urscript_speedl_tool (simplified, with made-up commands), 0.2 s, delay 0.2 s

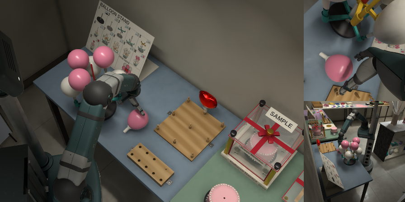R -56 1487 1011, 40 86 -31, -38 46 80, 96, tips 15 -12 123, 22 106 124, 4 106 125. Base. Camera 1597, 1 82 58, 100 -1 0

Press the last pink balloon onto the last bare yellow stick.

speedl(in_tool([-0.008, 0.004, 0.000, 0.32, 0.59, 0.28]), a=5)
rq_move(0)
set_thumb([0.000, 0.000, 0.000])
set_index([0.000, 0.000, 0.000])
set_middle([0.000, 0.000, 0.000])
set_base([0.000, 0.000, 0.00])
